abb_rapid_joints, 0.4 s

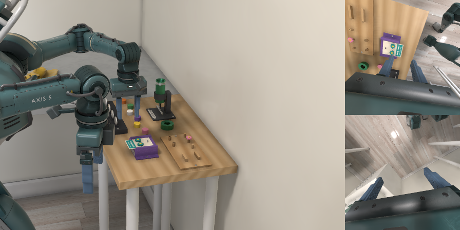R joints -21 124 36 104 123 -92 32, 394 -336 309, 0 0 -100, 0 100 0, 110. L joints 84 63 -77 117 91 -98 165, 400 269 153, 1 1 -100, -93 -36 -1, 45. Torso joints 354. Base. Camera 588 -1384 976, -2 90 -44, 100 5 4
T_ROB_R: MoveAbsJ [-20.7,124.2,36.0,104.2,123.5,-92.0,31.6], vmax, fine, tool0;
T_ROB_R: g_MoveTo 110.0;
T_ROB_L: MoveAbsJ [84.1,62.9,-76.9,117.3,90.6,-98.4,164.9], vmax, fine, tool0;
T_ROB_L: g_MoveTo 45.3;
Set_torso [354.1];
Set_base [0.0,0.0,0.0];

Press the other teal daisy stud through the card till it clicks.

T_ROB_R: MoveAbsJ [-20.7,124.2,36.0,104.2,123.4,-92.0,31.6], vmax, fine, tool0;
T_ROB_L: MoveAbsJ [84.4,63.0,-76.4,117.5,91.6,-99.0,165.2], vmax, fine, tool0;
T_ROB_L: g_MoveTo 103.3;
Set_base [-0.1,0.0,0.0];
